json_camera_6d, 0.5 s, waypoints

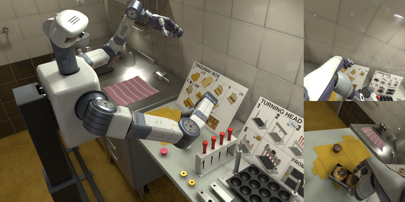R 200 133 1410, 6 83 55, -75 -33 57, 30, tips 15 15 125, 15 77 125, 6 43 66, -9 40 59, -21 39 53. L 106 -324 1232, 59 78 -23, -68 31 -67, 96, tips 15 12 123, 21 -106 124, 4 -106 125, -13 -107 122, -28 -104 102. Base. Camera 953, -6 -83 -55
{"right": {"position": [0.200, 0.133, 1.410], "rotation": [-0.656, 0.447, -0.608, -0.753, -0.327, 0.571], "gripper": 0.030, "thumb": [0.015, 0.015, 0.125], "index": [0.015, 0.077, 0.125], "middle": [0.006, 0.043, 0.066], "ring": [-0.009, 0.040, 0.059], "little": [-0.021, 0.039, 0.053]}, "left": {"position": [0.106, -0.324, 1.232], "rotation": [0.446, -0.549, -0.707, -0.676, 0.311, -0.668], "gripper": 0.096, "thumb": [0.015, 0.012, 0.123], "index": [0.021, -0.106, 0.124], "middle": [0.004, -0.106, 0.125], "ring": [-0.013, -0.107, 0.122], "little": [-0.028, -0.104, 0.102]}, "base": [0.000, 0.000, 0.000]}

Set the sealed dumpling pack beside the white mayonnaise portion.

{"right": {"position": [0.208, 0.133, 1.392], "rotation": [-0.474, 0.508, -0.720, -0.879, -0.220, 0.424], "gripper": 0.015, "thumb": [0.016, 0.027, 0.123], "index": [0.016, 0.066, 0.124], "middle": [0.006, 0.044, 0.063], "ring": [-0.010, 0.042, 0.057], "little": [-0.021, 0.040, 0.052]}, "left": {"position": [0.106, -0.324, 1.231], "rotation": [0.446, -0.549, -0.707, -0.676, 0.311, -0.668], "gripper": 0.096, "thumb": [0.015, 0.012, 0.123], "index": [0.021, -0.106, 0.124], "middle": [0.004, -0.106, 0.125], "ring": [-0.013, -0.107, 0.122], "little": [-0.028, -0.104, 0.102]}, "base": [0.000, 0.000, 0.000]}
